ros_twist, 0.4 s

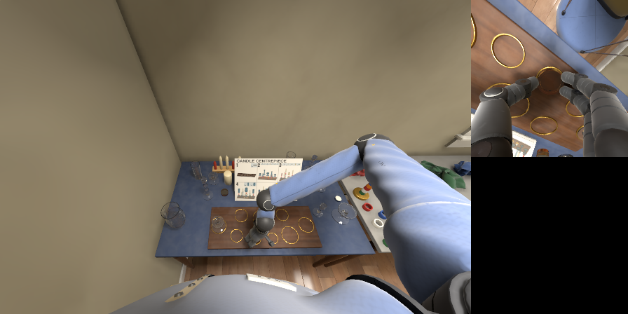R 395 -123 48, 5 3 -100, -55 84 0, 41, tips 0 -32 176, 15 31 178, -15 31 178. Base. Camera 136 -7 985, 68 0 -74, -1 -100 0

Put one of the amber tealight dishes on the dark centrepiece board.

twist: {linear: {x: 0.005, y: 0.004, z: -0.002}, angular: {x: -0.07, y: 0.07, z: 0.00}}
gripper: {position: 0.026}
thumb: {thumb_x: 0.000, thumb_y: 0.000, thumb_z: 0.000}
index: {index_x: 0.000, index_y: 0.000, index_z: 0.000}
middle: {middle_x: 0.000, middle_y: 0.000, middle_z: 0.000}
cmd_vel: {linear: {x: 0.000, y: 0.000}, angular: {z: 0.000}}
